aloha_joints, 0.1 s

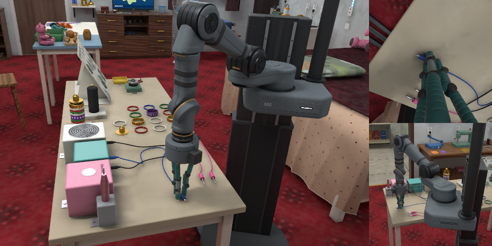R joints 49 -13 53 126 1 0 -59, 396 -289 13, 0 0 -100, 36 -93 0, 15. Torso joints 801. Base. Camera 1216 -186 652, -90 -11 -43, -14 99 5
[0.863, -0.235, 0.930, 2.205, 0.023, 0.003, -1.024, 0.12, 0.801, 0.000, 0.000, 0.000]

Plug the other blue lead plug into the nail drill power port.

[0.850, -0.213, 0.851, 2.237, -0.010, 0.056, -0.970, 0.00, 0.801, 0.000, 0.000, 0.000]
